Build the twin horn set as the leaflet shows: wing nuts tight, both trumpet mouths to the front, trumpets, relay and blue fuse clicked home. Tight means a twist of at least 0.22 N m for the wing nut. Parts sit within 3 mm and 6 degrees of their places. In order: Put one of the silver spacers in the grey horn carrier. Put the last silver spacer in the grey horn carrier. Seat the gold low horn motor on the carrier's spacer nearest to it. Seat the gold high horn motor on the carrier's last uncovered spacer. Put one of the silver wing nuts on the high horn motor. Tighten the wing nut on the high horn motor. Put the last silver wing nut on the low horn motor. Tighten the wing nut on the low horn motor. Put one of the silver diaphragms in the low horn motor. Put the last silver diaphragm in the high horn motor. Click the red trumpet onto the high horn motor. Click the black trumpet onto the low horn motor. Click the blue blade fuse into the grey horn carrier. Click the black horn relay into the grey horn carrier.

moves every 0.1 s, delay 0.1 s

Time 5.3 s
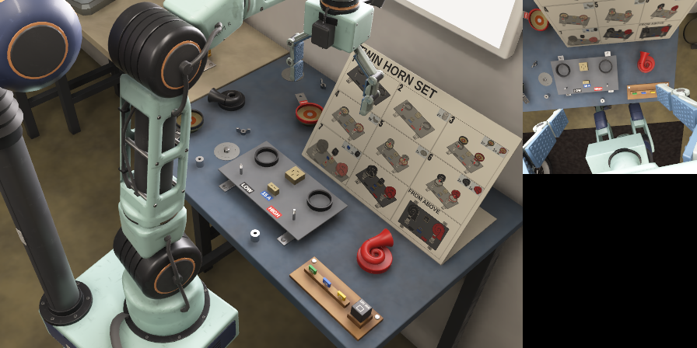C546 R528676475500600500577500437138e467609412

hold
B500501499
B501505498
B502510496
B502515494
B503520492
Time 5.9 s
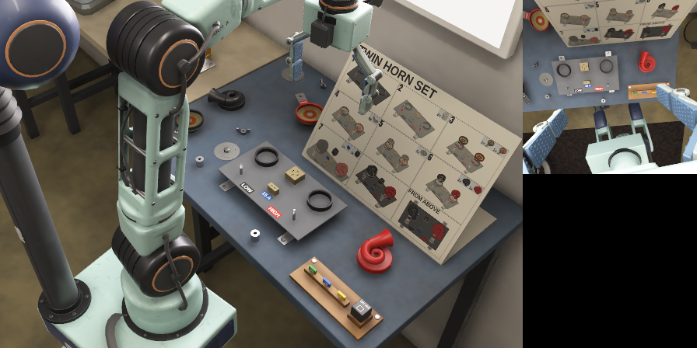C546 R527676476499600500577500436138e465609415

B503524490
B504527489
B505530487
B506533486
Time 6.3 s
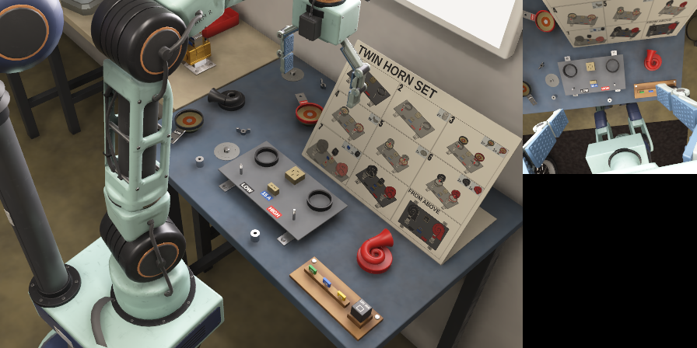C546 R522676482499600500575500434138e458609423

B506536485
B505537485
B505537485
B506537484
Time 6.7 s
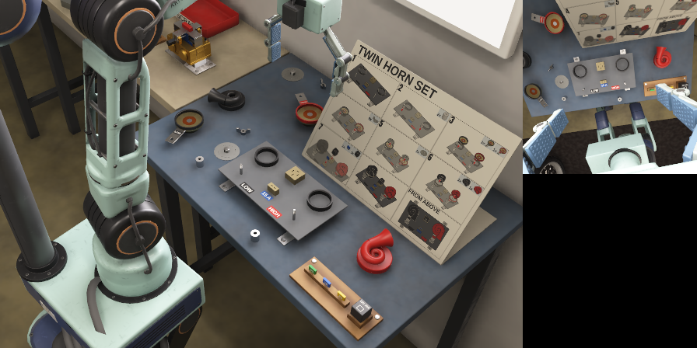C546 R516676491499600500572500430138e448609435

B506536485
B506535485
B505533486
B505531487
